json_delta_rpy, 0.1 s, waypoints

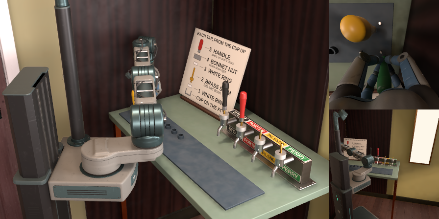R 173 576 59, 0 0 -100, 19 98 0, 11, tips 0 -15 156, 15 0 156, 0 15 157, -15 0 157. Base. Camera 382 -1356 1011, -6 88 -46, 100 6 -2

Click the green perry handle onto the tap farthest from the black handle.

{"arm": {"position": {"x": -0.4, "y": 0.7, "z": -0.2}, "rotation": {"roll": 0.1, "pitch": 0.1, "yaw": 0.7}, "grip": 0.00, "thumb": {"thumb_x": 0.0, "thumb_y": 16.9, "thumb_z": -10.2}, "index": {"index_x": -26.0, "index_y": 0.0, "index_z": -17.3}, "middle": {"middle_x": 0.0, "middle_y": -28.1, "middle_z": -18.3}, "ring": {"ring_x": 27.0, "ring_y": 0.0, "ring_z": -18.4}}}
